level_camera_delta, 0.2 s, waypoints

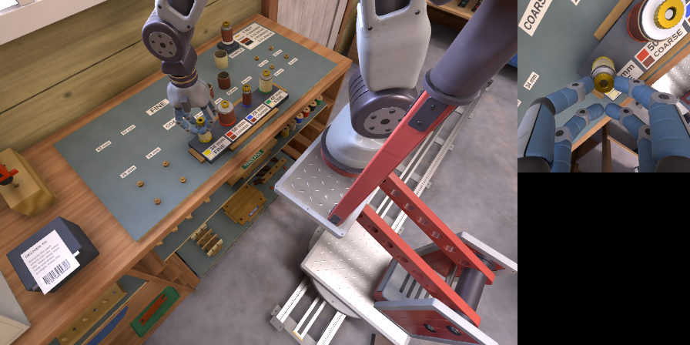R -157 506 434, 1 100 0, 100 -1 3, 20, tips 19 -17 147, 18 18 147, -18 8 145, -18 -8 145. Base. Camera 1444, 1 87 49, 100 -1 0

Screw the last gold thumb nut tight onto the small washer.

R500500500500500500495t500501500i500498500m500501500r500499500 B500500500
